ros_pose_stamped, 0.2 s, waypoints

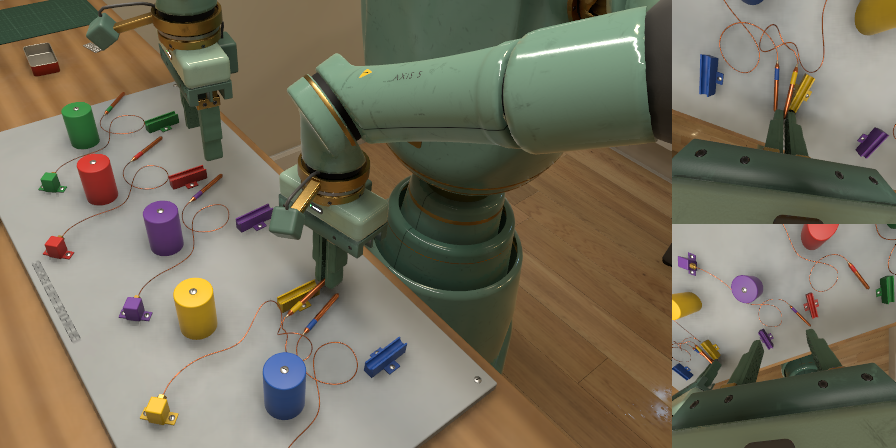R 466 -41 117, -1 0 -100, -17 -99 0, 60. L 426 161 31, 2 6 -100, 18 -98 -5, 5. Camera 707 499 521, -47 -55 -69, -79 60 6
right_pose: {position: {x: 0.4665, y: -0.0412, z: 0.1172}, orientation: {x: 0.996, y: -0.086, z: -0.006, w: 0.001}}
right_gripper: {position: 0.0603}
left_pose: {position: {x: 0.4258, y: 0.1612, z: 0.0313}, orientation: {x: -0.996, y: -0.088, z: -0.012, w: 0.027}}
left_gripper: {position: 0.0045}

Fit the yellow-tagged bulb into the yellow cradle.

right_pose: {position: {x: 0.4663, y: -0.0410, z: 0.1172}, orientation: {x: 0.996, y: -0.086, z: -0.006, w: 0.001}}
left_pose: {position: {x: 0.4232, y: 0.1612, z: 0.0316}, orientation: {x: -0.996, y: -0.081, z: -0.041, w: -0.008}}
left_gripper: {position: 0.0005}
